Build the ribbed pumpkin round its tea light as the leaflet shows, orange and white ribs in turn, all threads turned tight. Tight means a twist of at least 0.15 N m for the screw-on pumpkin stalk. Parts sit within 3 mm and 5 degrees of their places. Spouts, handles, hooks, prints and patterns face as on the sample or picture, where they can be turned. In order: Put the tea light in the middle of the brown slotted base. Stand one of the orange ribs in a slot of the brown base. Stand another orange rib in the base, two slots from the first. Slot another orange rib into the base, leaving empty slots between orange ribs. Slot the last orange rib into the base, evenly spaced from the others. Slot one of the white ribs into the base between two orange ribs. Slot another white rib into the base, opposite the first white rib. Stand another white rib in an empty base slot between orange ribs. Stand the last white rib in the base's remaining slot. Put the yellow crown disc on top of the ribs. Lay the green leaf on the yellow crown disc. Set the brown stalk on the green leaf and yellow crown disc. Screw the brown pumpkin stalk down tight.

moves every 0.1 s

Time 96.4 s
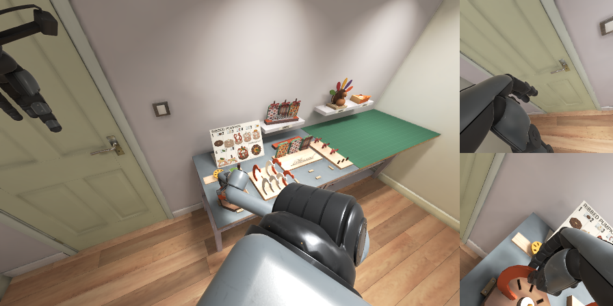C540 R490670380496599509454490588000t517540623i524556625m506555625r486543556e571617295 L402541327500600501582501442096t517513622i529394623m506393625r482393621e406518228

R503503501
hold
hold
hold
R502505500
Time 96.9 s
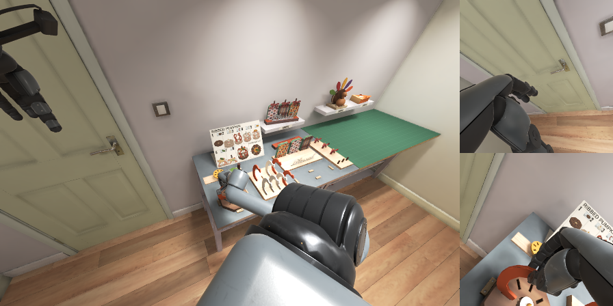C540 R491670380496600509454490588000t517540623i524556625m506555625r486543556e571617295 L402541327500600501582501442096t517513622i529394623m506393625r482393621e406518228

R502507500
R503509500
R503511500
R503513500
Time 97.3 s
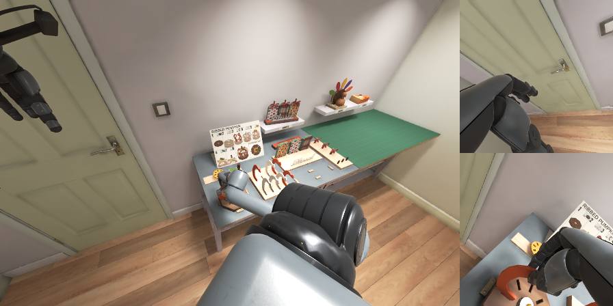C540 R490670380496599510454489588000t517540623i524556625m506555625r486543556e571617296 L402541327500600501582501442096t517513622i529394623m506393625r482393621e406518228

R503515500
R504517500
R505519500
R505520500
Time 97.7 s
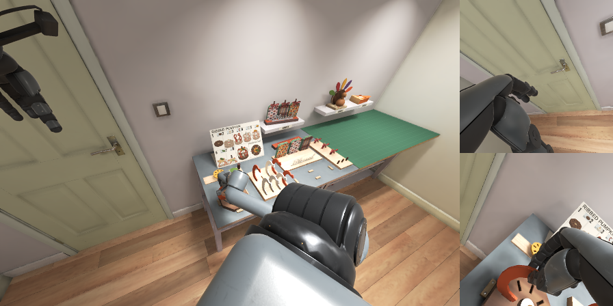C540 R490671381495599511454488588000t517540623i524556625m506555625r486543556e571617296 L402541327500600501582501442096t517513622i529394623m506393625r482393621e406518229

R506522500
R506520500
R506518500
R505515501
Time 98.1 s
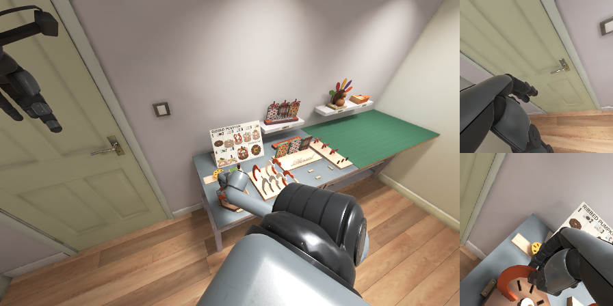C540 R490671381495599511454488588000t517540623i524556625m506555625r486543556e571617296 L402541327500600501582501442096t517513622i529394623m506393625r482393621e406518229

R505513501
R505511501
R505508501
R505506501
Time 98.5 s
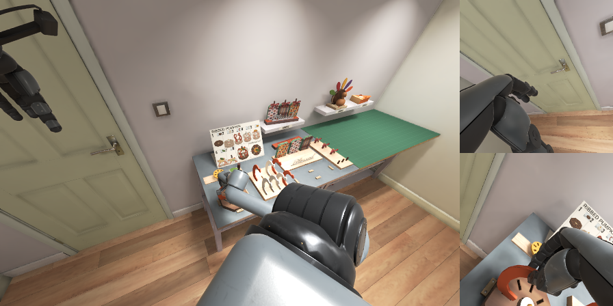C540 R490670380496599509454490588000t517540623i524556625m506555625r486543556e571617295 L402541327500600501582501442096t517513622i529394623m506393625r482393621e406518228

R504504501
R503503501
R503503500
hold
hold
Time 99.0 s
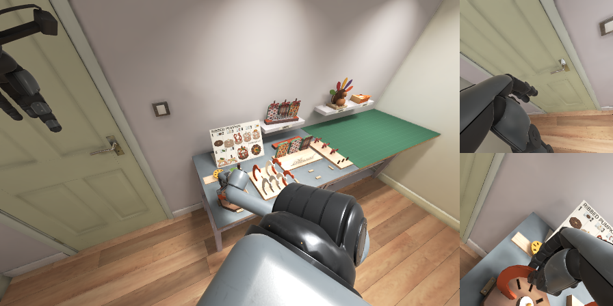C540 R491670380496600509454490588000t517540623i524556625m506555625r486543556e571617295 L402541327500600501582501442096t517513622i529394623m506393625r482393621e406518228

hold
R501503500
Rt504529486i499484494m500484492
R501502499t501510496i500495498m500494497
R501501499t500499500i500501500m500501500
Rt500499500
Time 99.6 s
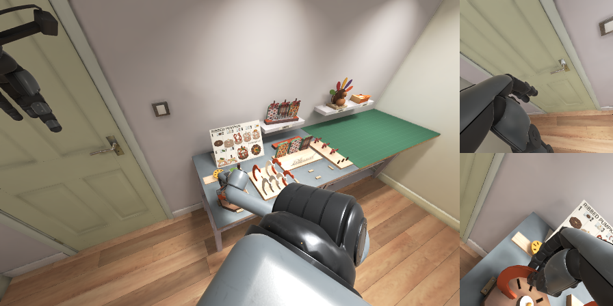C540 R491670379496600509454491589002t516538623i524557625m506556625r486543556e571617295 L402541327500600501582501442096t517513622i529394623m506393625r482393621e406518228

R501499500t500499500i500502500m500502500
R501494500t500499500i500502500m500502500
R501488501500501500500t500498499i500502499m500502499
R506482505500506500500t500492500i501507500m500508499r500499504
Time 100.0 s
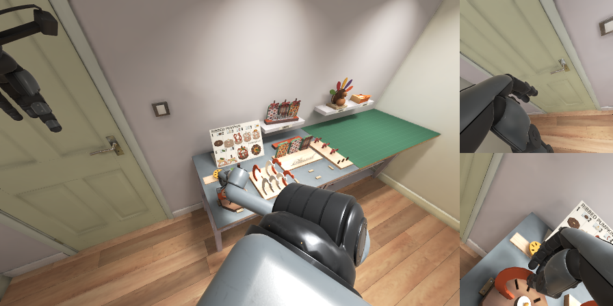C540 R491667379497600508456491589007t517536623i525560624m506559625r486543556e572616295 L402541327500600501582500442096t517513622i529394623m506393625r482393621e406518227

R513480510500512500500i501506500r500497506e499501501
R522485517499521500500i500504500m500505500r500498507e493506500
R530491524498529500500r500499506e484511500
R535496528498533500500r500500504e479513502
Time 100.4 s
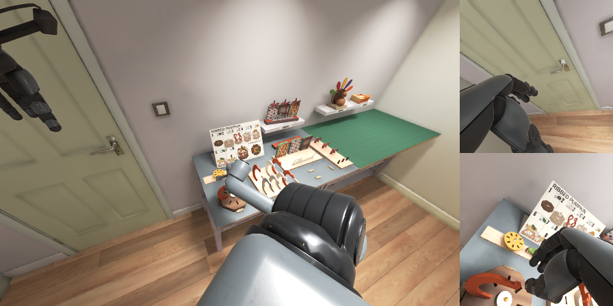C540 R502661388499600507488493599019t516529623i525565624m506565625r487540564e569618295 L402541327500600501582501442096t517513622i529394623m506393625r482393621e406518228

R536497529498535500500r500500503e476512507
R535498528499534500500e475510511
R534499527499533500500e475508515
R535501527499534500500e474506520
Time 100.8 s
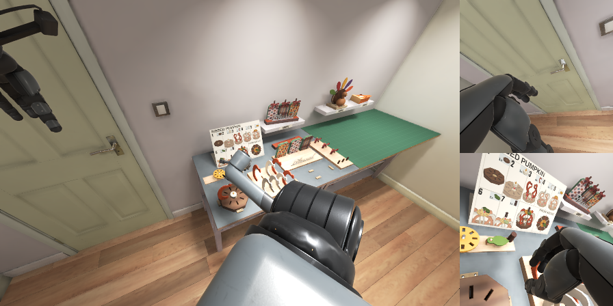C540 R517660400501600504538496593020t516529623i525565624m506565625r487540567e559623299 L402541327500600501582501442096t517513622i529394623m506393625r482393621e406518228

R535503527499534501500e474503524
R536504528499535501500
R536505529499535501500
R533506527499532501500
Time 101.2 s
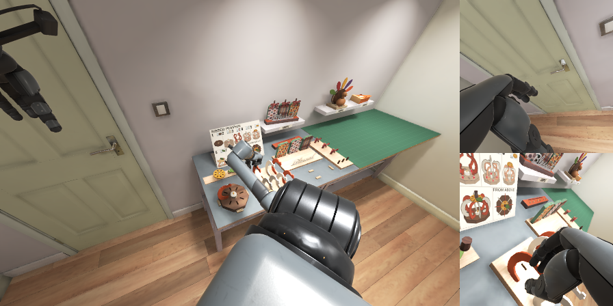C540 R532662412500600501578499563020t516529623i525565624m506565625r487540567e547623310 L402541327500600501582501442096t517513622i529394623m506393625r482393621e406518227

R529505524499529500500
R521504516499521500500
R512503509500512500500
hold
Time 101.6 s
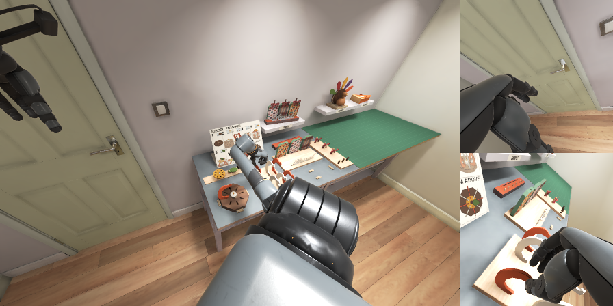C540 R540664418500600500592500540020t516529623i525565624m506565625r487540567e540619320 L402541327500600501582501442096t517513622i529394623m506393625r482393621e406518227

R501499501
hold
hold
R500504502
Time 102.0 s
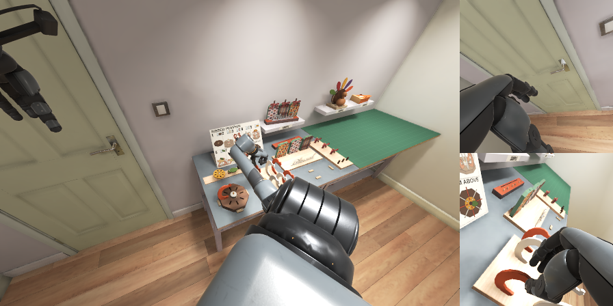C540 R540664418500600500592500540020t516529623i525565624m506565625r487540567e540619320 L402541327500600501582501442096t517513622i529394623m506393625r482393621e406518228

R500508503t500502500i500498500m500497500
R499511503t500504500i500496500m500495500
R499511502m500495500
R499509500t500504500i500496500m500495500
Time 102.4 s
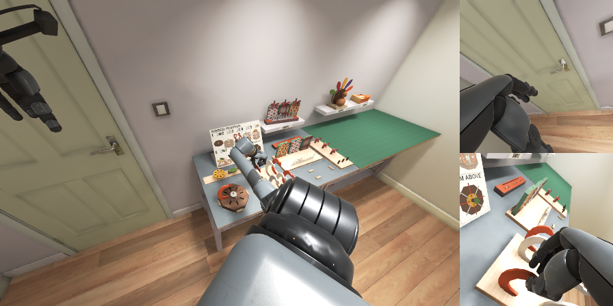C540 R539669419500600500592500540012t517532623i525562624m506560625r487540567e538619321 L402541327500600501582501442096t517513622i529394623m506393625r482393621e406518227

R500507500t500504500i500496500m500495500
R500505500i500496500m500495500
R500503500t500504500i500496500m500495500
Rt500504500i500496500m500494500
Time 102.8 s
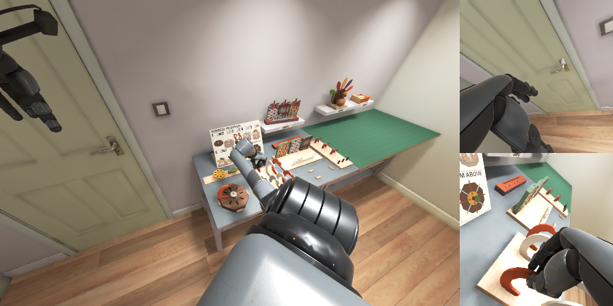C540 R539670420500600500592500540004t516536624i524557625m506555625r487540567e538619321 L402541327500600501582501442096t517513622i529394623m506393625r482393621e406518228

Rt500499500i500495500m500500499
Ri500495500m500501499
Rt501510498i500497499m500494498
Rt503526490i499491495m500487494r500500498
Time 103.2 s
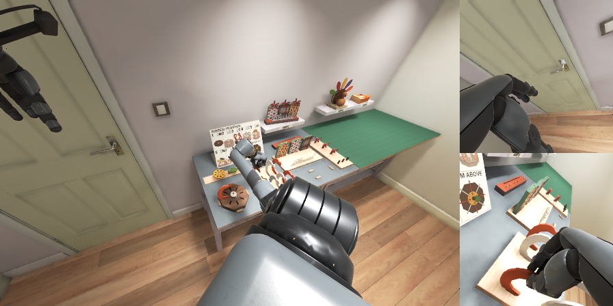C540 R539670420500600500592500540002t516536624i524554625m506554625r487540567e538619321 L402541327500600501582501442096t517513622i529394623m506393625r482393621e406518228

Rt506538481i499485492m500481490r500500497
R500500499t506539478i499481491m500480488
R500499500t506538479r500500497
R500493500r500500497
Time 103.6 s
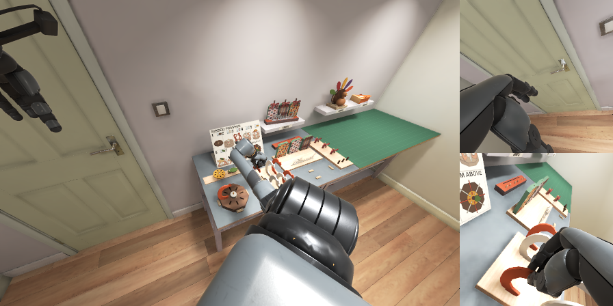C540 R539670419500600500592500540000t516538623i524555624m506554625r487540563e538619321 L402541327500600501582501442096t517513622i529394623m506393625r482393621e406518227

R500484500m500479487r500500497
R496476498r500500497
R491471495e503500500
R479472490500500499500i498481490r500501497e499502498
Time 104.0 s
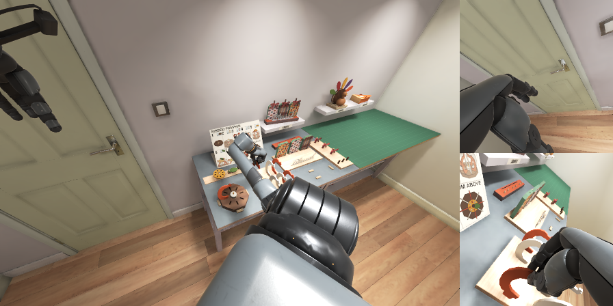C540 R537661418500600500592500540000t516538623i524555624m506554625r487541560e539619321 L402541327500600501582500442096t517513622i529394623m506393625r482393621e406518227

R464478483
R451486477501499499500
R445492474501498498500r500501499
R443498474
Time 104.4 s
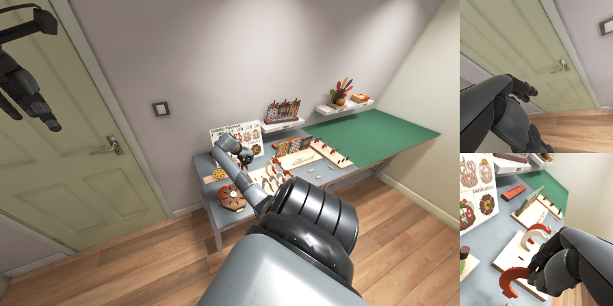C540 R516654408503600502591496542000t516538623i524555624m506554625r487542557e533622317 L402541327500600500582500442096t517513622i529394623m506393625r482393621e406518228

R446502475500499498500
R455509479
R468518485501499499500
R482521492e494502495
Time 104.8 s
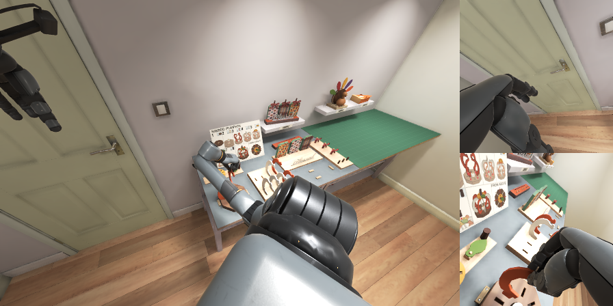C540 R499659400505600503590494543000t516538623i524555624m506554625r487542557e524624313 L402541327500600501582500442096t517513622i529394623m506393625r482393621e406518228

R493518497e499500498
R499511499
R501505500
hold
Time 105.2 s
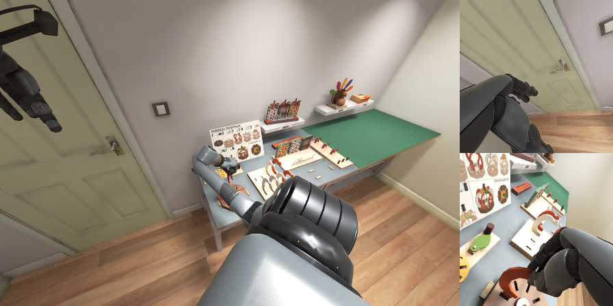C540 R498664400505600503590494543000t516538623i524555624m506554625r487542557e523624313 L402541327500600501582501442096t517513622i529394623m506393625r482393621e406518227

hold
hold
R501500500499499501500
R501501501498499502500
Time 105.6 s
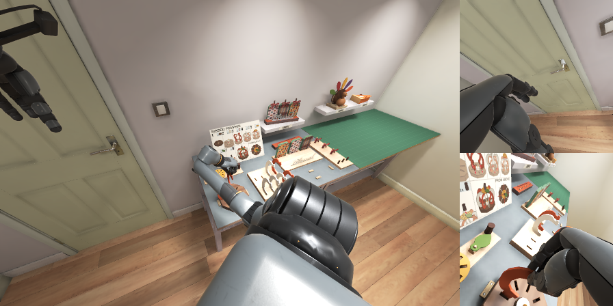C540 R498664400504600502590495544000t516538623i524555624m506554625r487542557e524624313 L402541327500600501582500442096t517513622i529394623m506393625r482393621e406518227

R501503501498499502500
R500504501
R500505500
R500505500
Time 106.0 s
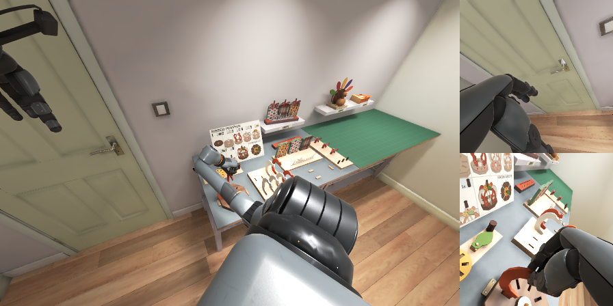C540 R498665400503600501590497544000t516538623i524555624m506554625r487542557e523624313 L402541327500600501582501442096t517513622i529394623m506393625r482393621e406518227

R500506499
R500507499
R500509499
R500511500
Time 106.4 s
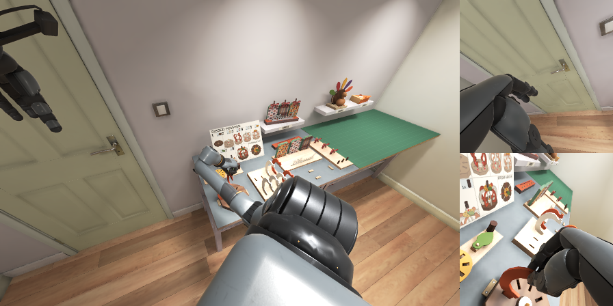C540 R498666401503600502590497544000t516538623i524555624m506554625r487542557e523624314 L402541327500600501582501442096t517513622i529394623m506393625r482393621e406518228

R501514500
R501516499t507536480m500478486
R501516498t506537479m500480488
R501512499
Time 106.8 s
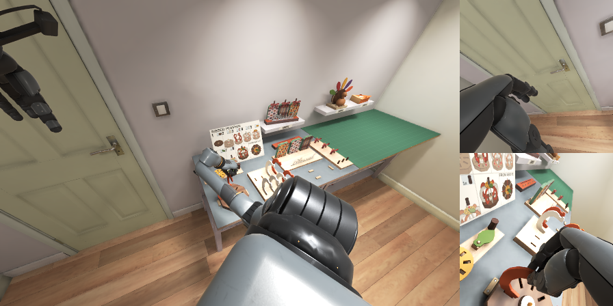C540 R498669400503600502590497544000t516539623i524555624m506554624r487542557e523625313 L402541327500600501582501442096t517513622i529394623m506393625r482393621e406518228

R501511499
R501511499
R500511499
R500511499
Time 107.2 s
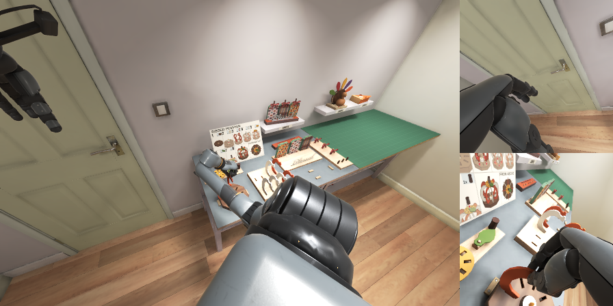C540 R498670401503600502590497544000t516539623i524555624m506554624r487542557e523625313 L402541327500600501582501442096t517513622i529394623m506393625r482393621e406518228

R501510499
R501507499
R501505499
R501503499
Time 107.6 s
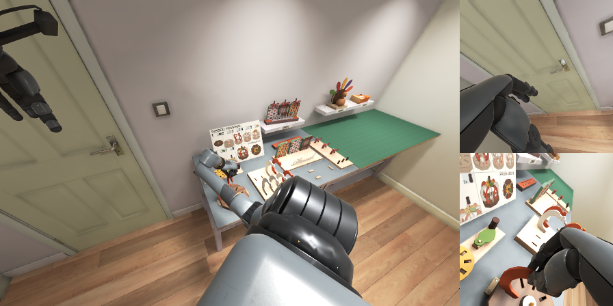C540 R498670401503600502590497544000t516539623i524555624m506554625r487542557e523625313 L402541327500600501582501442096t517513622i529394623m506393625r482393621e406518228

R501501498
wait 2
R501501499t506536481i499482492m500481489
R501500499t502518493i499491496m500490495
Rt500499500i500500499m500499500
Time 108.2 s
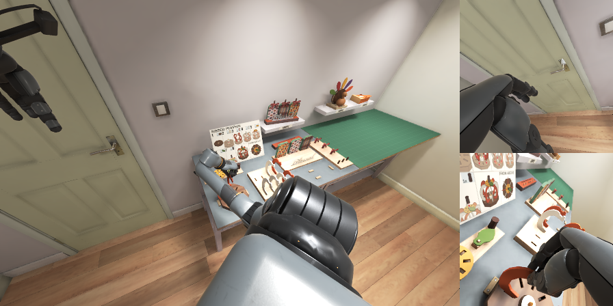C540 R498670400503600501590497544000t516538623i524555624m506554625r487542557e523625312 L402541327500600501582501442096t517513622i529394623m506393625r482393621e406518228

R500499499i500501500m500501500
R500498499t500499500i500502500m500502500
R500494500t500499499i500502500m500502499
R502488501t500500499i500501500
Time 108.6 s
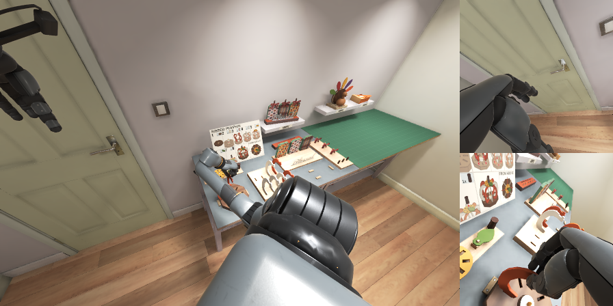C540 R498668400503600501590497544005t516535623i524558624m506556625r487542557e523625312 L402541327500600501582500442096t517513622i529394623m506393625r482393621e406518227

R509482504t500495499i501506500m500507499r500499502
R520481508t500493500i501507500m500509500r500499505
R535486515500501500500t500494501r500498506
R548491521r500499506
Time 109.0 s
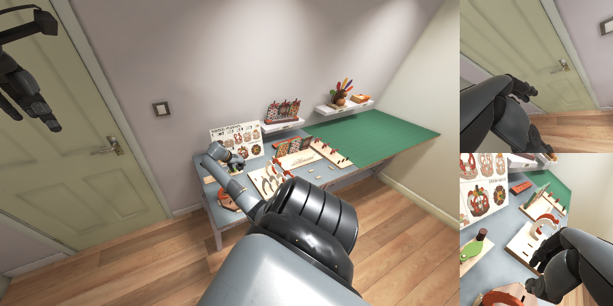C540 R509661405503600501590497543019t516529623i525564624m506565624r487540562e528624314 L402541327500600501582500442096t517513622i529394623m506393625r482393621e406518228

R554495523500501501500r500499505e527494509
R556497523r500500503e527492510
R554497523500501500500r500500502e523491510
R554498523500501500500
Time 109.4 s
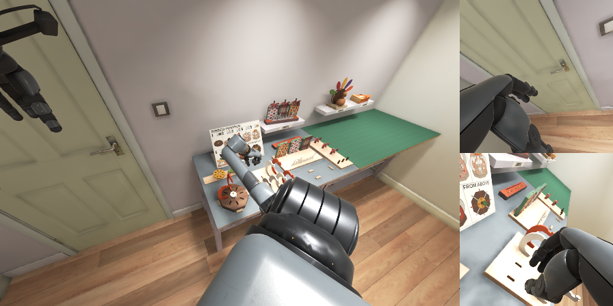C540 R532660415502600500591498542020t516528624i525565624m506565624r487540566e538621318 L402541327500600501582501442096t517513622i529394623m506393625r482393621e406518227

R555501523500501501500
R555503523500501501500
R556504523
R555505523501501500500
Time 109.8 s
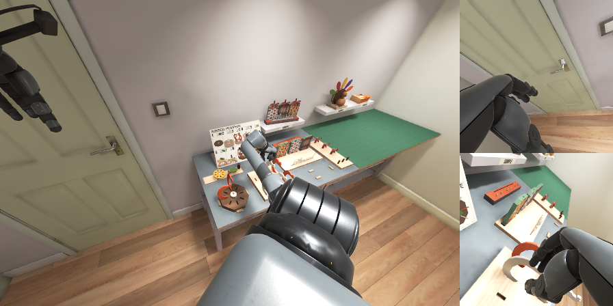C540 R556662426501600500591500541020t516528624i525565624m506565624r487540567e545615324 L402541327500600501582501442096t517513622i529394623m506393625r482393621e406518227

R551505522501501500500
R545504519500501500500
R531504513
R517503507
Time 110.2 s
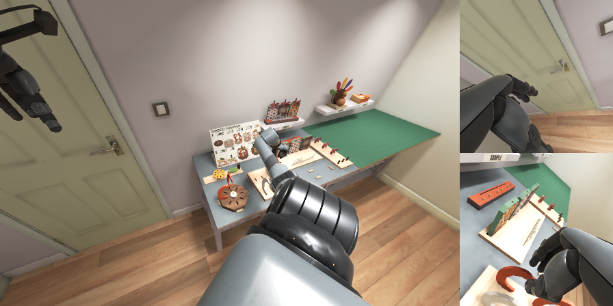C540 R573664433500600499592500540020t516528624i525565624m506565624r487540567e547607332 L402541327500600501582501442096t517513622i529394623m506393625r482393621e406518227

R506502503501500500500
R502500501
hold
hold
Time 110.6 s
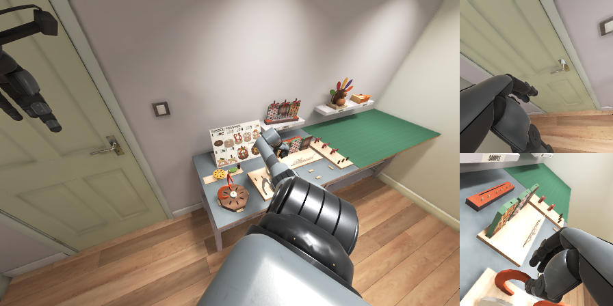C540 R574664433500600500592500540020t516528624i525565624m506565624r487540567e547607333 L402541327500600501582501442096t517513622i529394623m506393625r482393621e406518228

R499504501
R499508502t500503500i500499500m500497500
R499510502t500505500i500497500m500495500
R499512501m500495500
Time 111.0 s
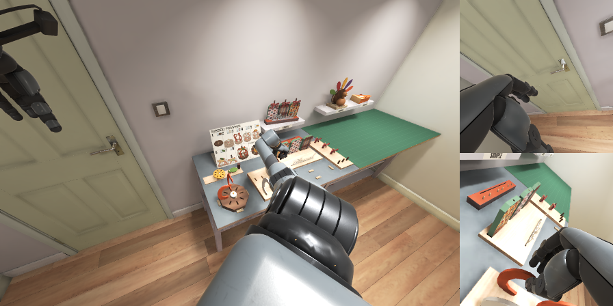C540 R574667434500600500592500540014t516532624i525563624m506562625r487540567e546606334 L402541327500600501582501442096t517513622i529394623m506393625r482393621e406518227

R499510501t500505500i500497500m500495500
R500507500t500504500i500497500m500495500
R500504500t500504500i500497500m500495500
R499503500t500504500i500496500m500495500
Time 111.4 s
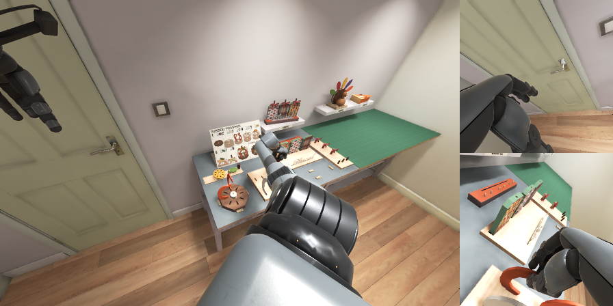C540 R574670434500600500592500540005t516536624i525560624m506556625r487540567e544605335 L402541327500600501582501442096t517513622i529394623m506393625r482393621e406518227

Rt501500500i500496500m500499500
Rm500501500
Ri500496500
hold
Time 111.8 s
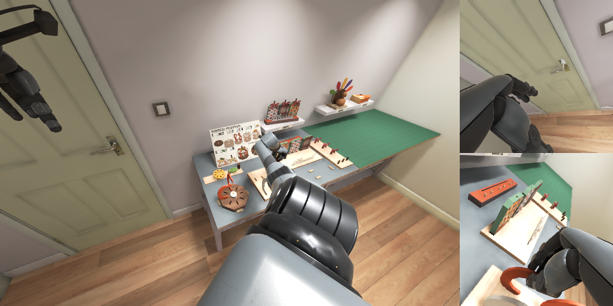C540 R573670434500600500592500540004t517535624i524556625m506557625r487540567e544605335 L402541327500600501582501442096t517513622i529394623m506393625r482393621e406518228

Rt500507498i500498499m500496498
Rt502523491i499492496m500489494r500500498
Rt505535483i499485493m500483491r500500497
R500499500t506537480i498481491m500482490
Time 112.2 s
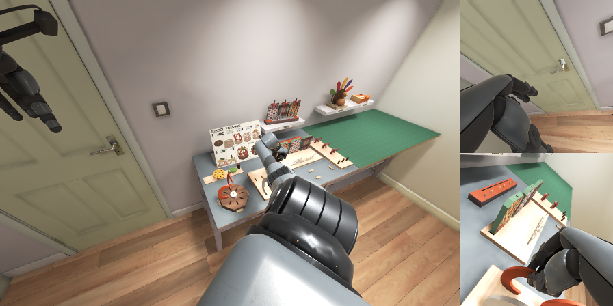C540 R573671434500600500592500540000t517539623i524555624m506555624r487540564e544605335 L402541327500600501582501442096t517513622i529394623m506393625r482393621e406518227

R500493500r500500497
R500485500r500500497
R500475500500498500500r500500497
R501465499500493500500r500500497
